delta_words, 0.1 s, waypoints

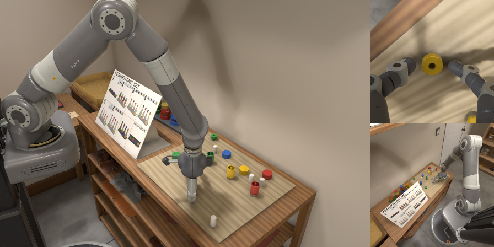R 28 754 809, 0 100 3, 3 -3 100, 49, tips 0 -37 176, 30 124 157, 0 35 178, -30 125 157. Base. Camera 796, 0 50 86, 100 -1 0

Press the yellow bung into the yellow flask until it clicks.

R down 5 ccw 1 close 27t500515500i500500501m500486500r500500500 B500500499
